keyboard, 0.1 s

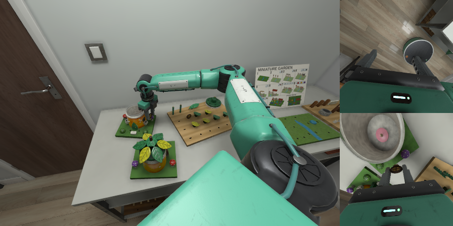R -113 502 530, 0 100 0, 53 0 85, 34. L -583 286 -151, 0 100 0, 79 0 61, 110. Base. Head -38 42. Camera 600, 0 67 74, 100 0 0

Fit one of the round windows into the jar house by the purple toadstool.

R> a8 f3 s2 q2 x11
